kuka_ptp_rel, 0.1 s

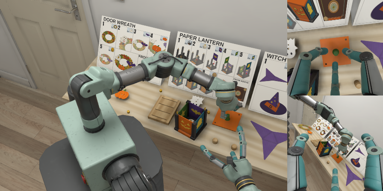R joints 14 47 4 121 -81 72 -150, 419 -184 311, 27 96 -7, 96 -27 -8, 142, tips 0 -82 147, 71 41 147, -71 41 147. L joints 84 9 -103 63 -136 87 5, 662 81 75, 31 17 -93, 83 -52 19, 44, tips 0 30 147, 26 -15 147, -26 -15 147. Torso joints 388. Base. Camera -61 -661 1312, 25 62 -74, 88 -46 -8

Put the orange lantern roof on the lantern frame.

L: GRIP(44.0)
